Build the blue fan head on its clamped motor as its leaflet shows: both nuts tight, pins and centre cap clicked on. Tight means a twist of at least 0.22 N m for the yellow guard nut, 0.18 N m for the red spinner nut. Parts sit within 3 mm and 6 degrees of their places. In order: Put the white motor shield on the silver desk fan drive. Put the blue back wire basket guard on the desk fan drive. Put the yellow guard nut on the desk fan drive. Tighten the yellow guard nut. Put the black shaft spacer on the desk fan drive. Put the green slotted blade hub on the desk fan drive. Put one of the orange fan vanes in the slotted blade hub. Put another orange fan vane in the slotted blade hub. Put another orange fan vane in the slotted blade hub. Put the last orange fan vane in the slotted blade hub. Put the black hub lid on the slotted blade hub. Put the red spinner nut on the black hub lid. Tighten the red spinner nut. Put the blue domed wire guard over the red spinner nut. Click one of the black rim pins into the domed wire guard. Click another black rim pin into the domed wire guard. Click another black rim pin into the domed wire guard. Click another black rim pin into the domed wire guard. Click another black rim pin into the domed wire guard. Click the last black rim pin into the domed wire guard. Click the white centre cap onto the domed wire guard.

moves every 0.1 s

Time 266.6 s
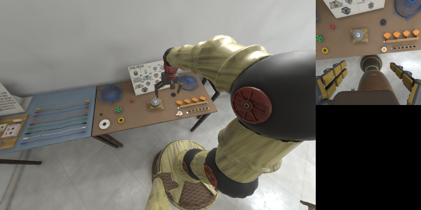C559 R522643362501600500599499515132e546526272

R501499499
B503503500
R501498499 B509512500
B518524500
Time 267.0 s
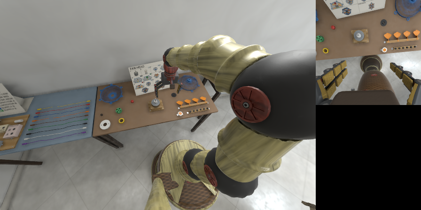C559 R522643363500600500599500515132e544526273

B527536500
B534544500
B538549500
B539550500
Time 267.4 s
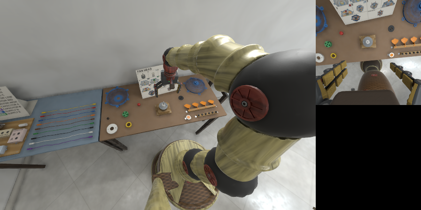C559 R522643363501600499599499515132e549526271

B537548500
B532542500
B525533500
B516521500
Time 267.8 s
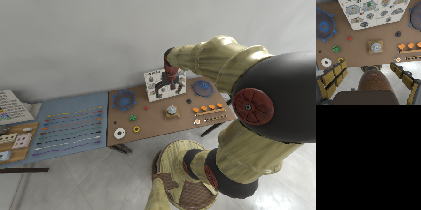C559 R523643362501600500599499515132e549526270

hold
hold
hold
hold
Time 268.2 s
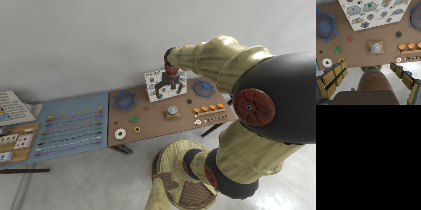C559 R523642362500600500599500515132e546526272

hold
R498500501
hold
hold
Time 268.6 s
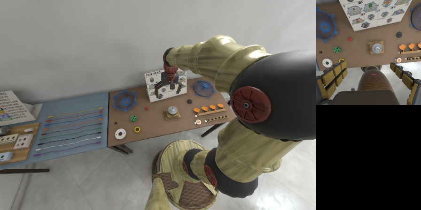C559 R522643362501600499599499515132e546526272

hold
hold
R495501497
R487505493500500500478
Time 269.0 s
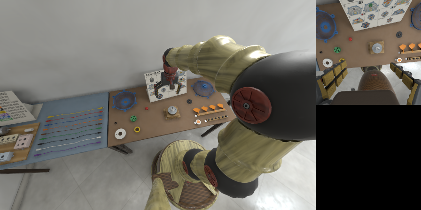C559 R521643362501600500599499515132e546526272

R474510486
R462515481
R449520475
R441524471
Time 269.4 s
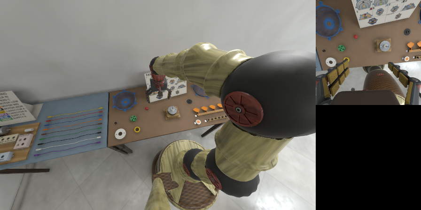C559 R504651354502600500599498515119e543527273

R438526470
R437526470
R437526469
R437526469
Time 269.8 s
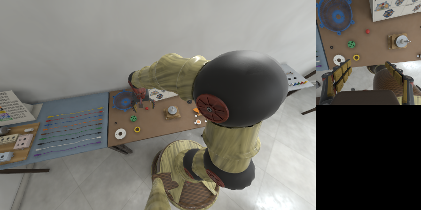C559 R479661343502600500599497515110e534529278

R437526469
R437526469
R436526469500500503500
R437526470
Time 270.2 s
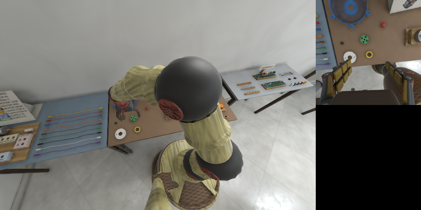C559 R453672331502600501599498515110e519534282

R440525471
R444523473
R454519477
R466513483
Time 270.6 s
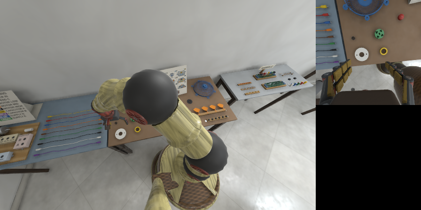C559 R433682321502600501599498515110e503542283

R477508489
R484505492
R490503494
R495501496
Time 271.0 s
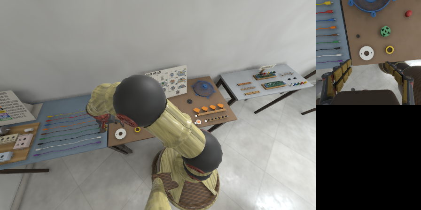C559 R427684318501600501599499515110e498545283

R498499498
hold
hold
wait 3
R502497499
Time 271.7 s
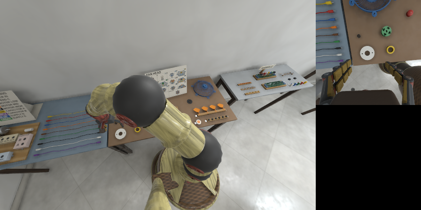C559 R426684318500600500599500515110e497545283

hold
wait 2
R501498499
R501501499
R501506499e495510502
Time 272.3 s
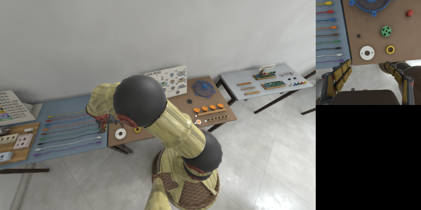C559 R426684318500600500599500515110e497545283

R501514499e495518502
R502521499e495524503
R501523499e494525503
R501521499e495523503
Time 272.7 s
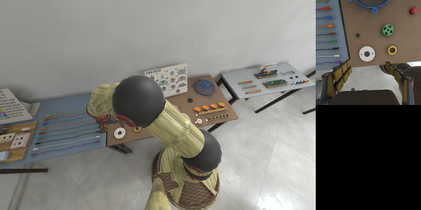C559 R426686318500600500599500515110e497546284

R501518499e496522502
R502516499e497521502
R502516499e497521502
R501516499e496521502
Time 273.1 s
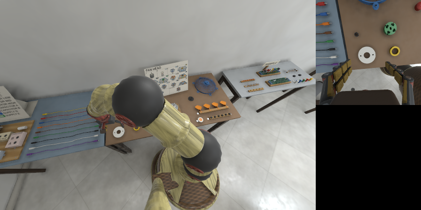C559 R426686318500600500599500515110e496546284

R501515499e496521502
R501515499e496521502
R501516499e496521502
R501517499e496521502
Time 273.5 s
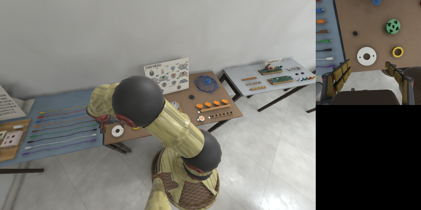C559 R426686318500600500599500515110e496546284

R501516499e496521502
R501515499e497520502
R501516499e497520502
R501516499e496520502
